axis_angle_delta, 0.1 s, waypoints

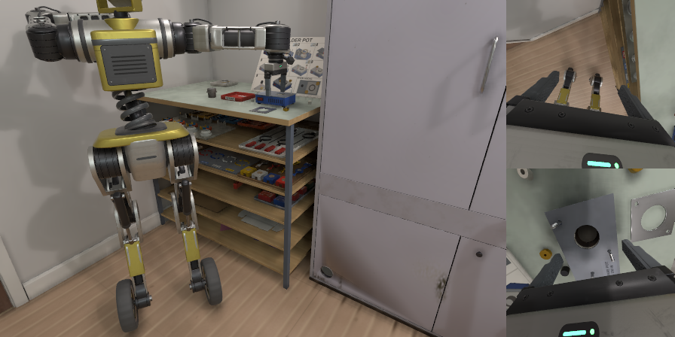R 138 -581 906, 0 0 -100, -55 84 0, 110. L 404 -2 1004, 0 0 -100, 0 -100 0, 110. Base. Camera -1120 -3 1156, 86 -31 -41, -35 -93 -3

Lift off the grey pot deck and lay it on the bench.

right position: 0.0 0.0 0.0; rotation: -0.64 -0.27 0.71 0.8; gripper: 11.0
left position: -0.1 0.0 0.0
base: 0.0 0.0 0.0
